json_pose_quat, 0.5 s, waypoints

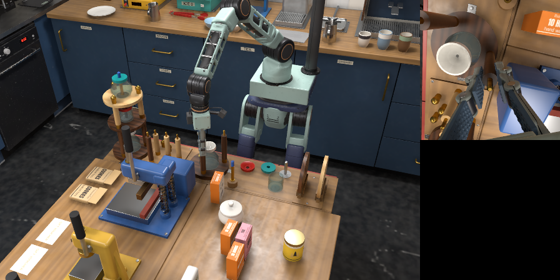R 577 -142 142, 0 0 -100, 87 50 0, 20. Base. Camera 1775 402 1172, -74 -31 -60, -37 93 -3
{"arm": {"position": [0.577, -0.142, 0.142], "rotation": [0.001, 0.502, 0.865, 0.000], "gripper": 0.020}, "base": [0.000, 0.000, 0.000]}

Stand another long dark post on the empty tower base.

{"arm": {"position": [0.578, -0.142, 0.142], "rotation": [-0.001, 0.890, 0.455, 0.000], "gripper": 0.012}}
